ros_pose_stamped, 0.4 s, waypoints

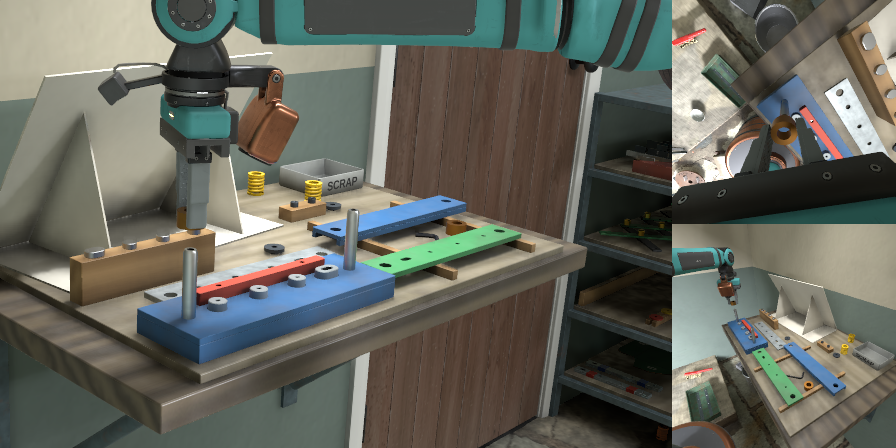R 315 596 166, 0 0 -100, 100 0 0, 31. Base. Camera -734 896 493, 87 -39 -29, -39 -92 7
pose: {position: {x: 0.3148, y: 0.5957, z: 0.1656}, orientation: {x: -0.707, y: -0.707, z: 0.001, w: 0.002}}
gripper: {position: 0.0308}
base: {forward: 0.0000, left: 0.0000, turn_left: 0.000}

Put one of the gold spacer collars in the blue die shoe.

pose: {position: {x: 0.3156, y: 0.5954, z: 0.1153}, orientation: {x: -0.707, y: -0.707, z: 0.000, w: 0.003}}
gripper: {position: 0.0208}
base: {forward: 0.0000, left: -0.0001, turn_left: 0.000}
